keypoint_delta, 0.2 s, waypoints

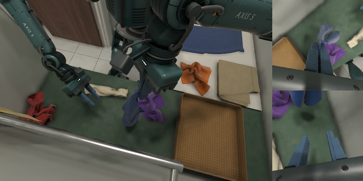R -161 534 156, 57 65 -51, -26 -45 -86, 35. L 30 305 107, -15 94 -32, -45 22 87, 2. Base. Camera 1530, 4 93 36, 100 -5 0

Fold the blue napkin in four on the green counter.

R500500500500500500500500500 L496499500504500496504503506
